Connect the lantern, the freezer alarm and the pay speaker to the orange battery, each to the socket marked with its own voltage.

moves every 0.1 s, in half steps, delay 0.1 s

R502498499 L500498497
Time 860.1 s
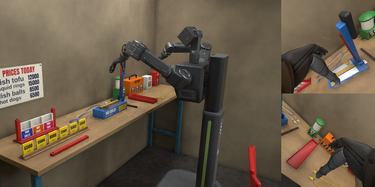C515 R541583777500600500411500545081t513490603i518589604m503590605r489590602l476588586e637541777 L467579697500600500589500455081t513510603i518411604m503410605r489410602l476412586e500531610

R502492499 L500492497
R500478497e497480500 L500480497e500482503
R502460496e497462500 L503460498e500464503
R502444496e499446498 L503444498e500448503
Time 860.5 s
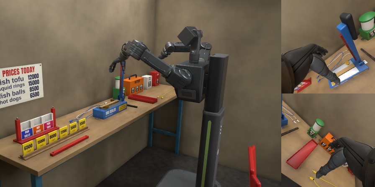C515 R541581777500600500411500545081t513490603i518589604m503590605r489590602l476588586e637540777 L467577697500600500589500455081t513510603i518411604m503410605r489410602l476412586e500531610

R503438498e499440498 L503438498e500446503
R502438499e499440498 L500440497e498446501
R502450499e498446501 L500452497e498448501
R500470497e497462502 L500470497e498464501
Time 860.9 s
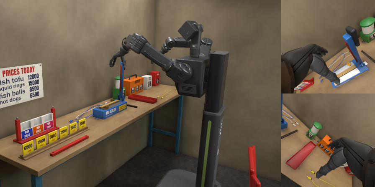C515 R541571777500600500411500545081t513490603i518589604m503590605r489590602l476588586e637531776 L467567697500600500589500455081t513510603i518411604m503410605r489410602l476412586e500522610

hold
hold
hold
E499500
E483498
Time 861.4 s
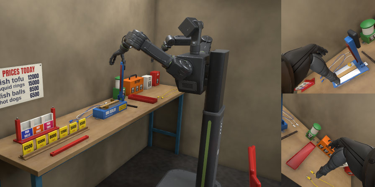C515 R541569777500600500411500545081t513490603i518589604m503590605r489590602l476588586e637527777 L467565697500600500589500455081t513510603i518411604m503410605r489410602l476412586e500517610

E455495
E422491
E399488
E396488
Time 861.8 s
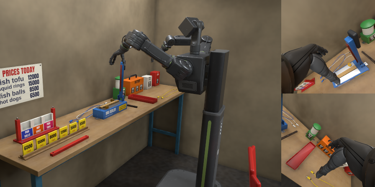C515 R541569777500600500411500545081t513490603i518589604m503590605r489590602l476588586e637527777 L467565697500600500589500455081t513510603i518411604m503410605r489410602l476412586e500517610

E416490
hold
hold
hold
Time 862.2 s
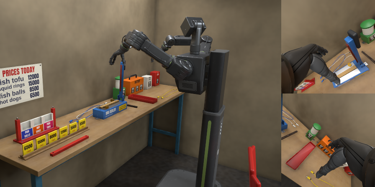C515 R541569777500600500411500545081t513490603i518589604m503590605r489590602l476588586e637527777 L467565697500600500589500455081t513510603i518411604m503410605r489410602l476412586e500517610

hold
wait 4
Rr500496501
Ri501500500m501500500r500476499l501487505
Ri502500500r501449481l504461502
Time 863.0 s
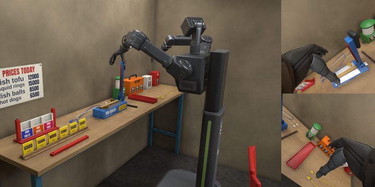C515 R541569777500600500411500545081t513490603i518589604m503590605r489589602l476588586e637527777 L467565697500600500589500455081t513510603i518411604m503410605r489410602l476412586e500517610

Rm502500500r502450459l506447481
Rr503471456l505460461
Rr502493472l503483465
Rl501499483
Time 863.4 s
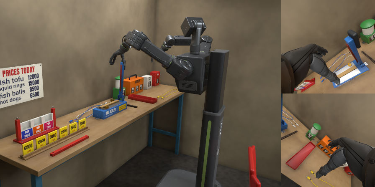C515 R541569777500600500411500545081t513490603i520589604m505590605r492533566l482533570e637527777 L467565697500600500589500455081t513510603i518411604m503410605r489410602l476412586e500517610

Rr500501497
R504508501t500504501i500493501m500496500r500500499l500501497
R506530513500498500500t500510501i500487501m500490500
R509560527499496502500t500511501i500486501m500488500
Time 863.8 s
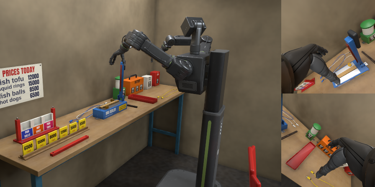C515 R541569777500600500411500545081t513490603i520587605m505589605r492534556l482532552e637527777 L467565697500600500589500455081t513510603i518411604m503410605r489410602l476412586e500517610

R513590544499492502500t500513500i500489500m500488500
R515612555497492501500t500512500i500489500m500488500
R517626560497490501500t500512500i500489500m500488500e516604519
R518634563497490501500t500513500i500489500m500488500e516570508
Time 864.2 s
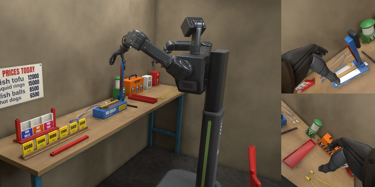C515 R543582784499600499409500542054t513505604i520571606m505574605r492533556l482533550e640540781 L467565697500600500589500455081t513510603i518411604m503410605r489410602l476412586e500517610

R518636563499488502500t500511500i500495500m500489500e507536503
R521636566500488500500t500503500i500495500m500495500
R523634569499488502500t500503500m500496500
R521632568499490502500t500505499i500495499m500497499r500500499
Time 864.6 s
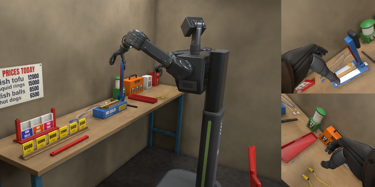C515 R545608796499600497406500535031t513517605i520560606m505561605r492533556l482533550e641551782 L467565697500600500589500455081t513510603i518411604m503410605r489410602l476412586e500517610

R520628564499492502500t500501500i500499500m500499500
R516612553500492500500t500501500
R513588537
R509562521
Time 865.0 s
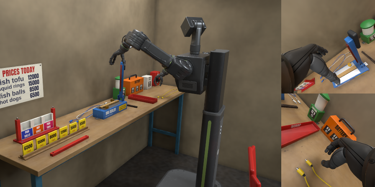C515 R548628807498600495404500529027t513520604i520558606m505559605r492533555l482533550e640564783 L467565697500600500589500455081t513510603i518411604m503410605r489410602l476412586e500517610

R505538508r500500501
R503518503
R501506503
hold
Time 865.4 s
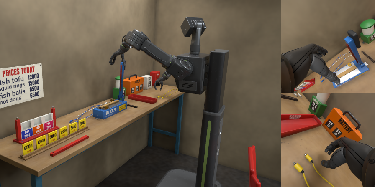C515 R549635809499600495404500529027t513520604i520558606m505559605r492533556l482533550e639568783 L467565697500600500589500455081t513510603i518411604m503410605r489410602l476412586e500517610

hold
hold
R501498496
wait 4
R501496496
hold
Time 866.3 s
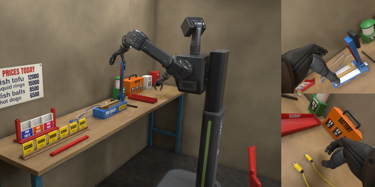C515 R549636809499600496404500529027t513520604i520558606m505559605r492533556l482533550e639568783 L467565697500600500589500455081t513510603i518411604m503410605r489410602l476412586e500517610

hold
R501496496
hold
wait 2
R501506486499498502500t500501500m500499500
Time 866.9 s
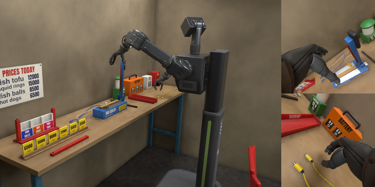C515 R549635809499600496404500529027t513520604i520558606m505559605r492533556l482533550e639567783 L467565697500600500589500455081t513510603i518411604m503410605r489410602l476412586e500517610

R503516471t500502500i500499500m500498500
R502530456t500505499i500496499m500497499r500500499l500500499
R503540448498498499500t500502500i500498500m500498500
R502546456t500506499i500496499m500497499
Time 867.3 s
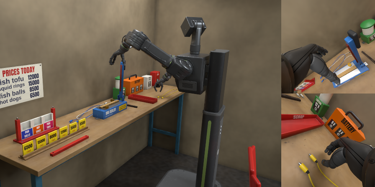C515 R549638804498600495404499528022t513523604i520556605m505557605r492533555l482533550e640567783 L467565697500600500589500455081t513510603i518411604m503410605r489410602l476412586e500517610

R501548470t500500501i500499500m500499500
R501542486t500505499i500497499m500497499
R500532494t500498501i500501501m500500501r500500501l501500501
R501518496
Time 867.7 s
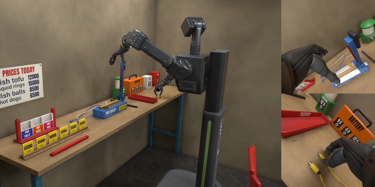C515 R549646800498600494404500528016t513526604i520554605m505554604r492533555l482533549e639572782 L467565697500600500589500455081t513510603i518411604m503410605r489410602l476412586e500517610

hold
Rt500499500
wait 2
R501500498502500501500
R501502498
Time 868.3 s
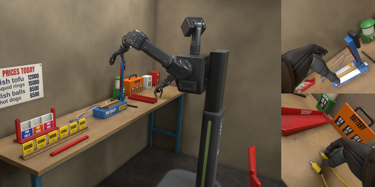C515 R549648800498600494404500528020t513523605i520555606m505555606r492533556l483533550e639574782 L467565697500600500589500455081t513510603i518411604m503410605r489410602l476412586e500517610

R501504498
R501506498
R501506498
R501506498
